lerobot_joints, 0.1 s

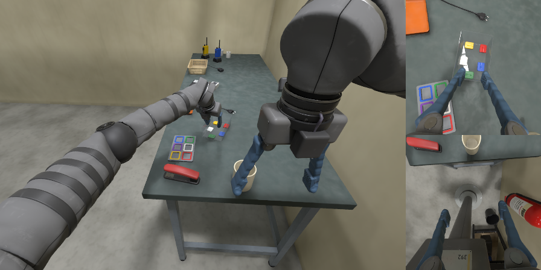R joints 103 32 -68 126 -113 134 -139, 327 -94 313, 0 0 -100, 17 -99 0, 124. L joints 78 7 -73 46 -142 75 1, 813 50 105, 50 -14 -85, -28 -96 0, 42. Camera 105 11 598, 77 10 -63, 13 -99 0
{"right_j1.pos": 102.6, "right_j2.pos": 31.9, "right_j3.pos": -68.0, "right_j4.pos": 126.3, "right_j5.pos": -113.2, "right_j6.pos": 134.1, "right_j7.pos": -139.2, "right_grip.pos": 100, "left_j1.pos": 78.5, "left_j2.pos": 7.3, "left_j3.pos": -73.0, "left_j4.pos": 45.6, "left_j5.pos": -141.5, "left_j6.pos": 74.7, "left_j7.pos": 1.5, "left_grip.pos": 33}

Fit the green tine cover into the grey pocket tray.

{"right_j1.pos": 102.6, "right_j2.pos": 31.9, "right_j3.pos": -68.0, "right_j4.pos": 126.3, "right_j5.pos": -113.2, "right_j6.pos": 134.1, "right_j7.pos": -139.2, "right_grip.pos": 100, "left_j1.pos": 77.1, "left_j2.pos": 3.7, "left_j3.pos": -72.0, "left_j4.pos": 37.9, "left_j5.pos": -140.2, "left_j6.pos": 70.6, "left_j7.pos": -1.3, "left_grip.pos": 33}
